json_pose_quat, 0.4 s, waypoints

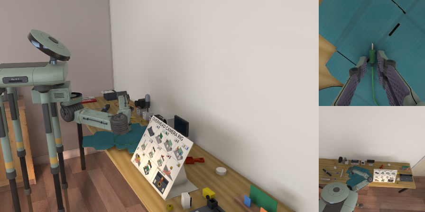R 573 126 33, 10 8 -99, 61 -79 0, 22. Base. Camera 363 -1717 796, 22 92 -31, 97 -24 0
{"arm": {"position": [0.573, 0.126, 0.033], "rotation": [0.020, -0.945, -0.321, -0.061], "gripper": 0.022}, "base": [0.000, 0.000, 0.000]}

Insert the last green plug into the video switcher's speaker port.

{"arm": {"position": [0.573, 0.125, 0.022]}}
